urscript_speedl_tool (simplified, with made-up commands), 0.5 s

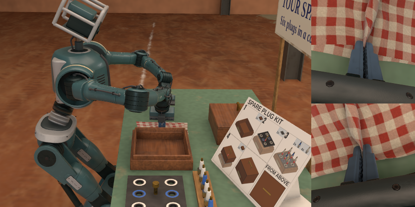R 41 819 1775, 2 95 31, 100 0 -8, 3. L 47 819 1887, -3 87 -50, -100 0 7, 3. Base. Camera 841, 0 36 93, 100 -1 0

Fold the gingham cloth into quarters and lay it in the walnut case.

right: speedl(in_tool([0.004, -0.001, -0.016, 0.00, 0.00, 0.00]), a=5)
right: rq_move(255)
left: speedl(in_tool([0.009, -0.001, -0.016, 0.00, 0.00, 0.00]), a=5)
left: rq_move(241)
set_base([0.000, 0.000, 0.000])
